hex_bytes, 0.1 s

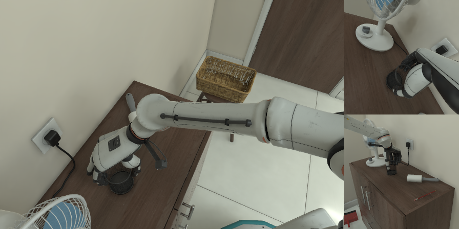R -144 727 304, 1 100 -1, -97 1 -25, 71, tips 21 19 176, 30 112 178, 6 112 178, -18 106 173, -39 108 155. Camera 797, 3 80 60, 100 -3 0

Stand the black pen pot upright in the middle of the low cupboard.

8047FC7F98008008007868007D3800801820800800813800800800800800800800
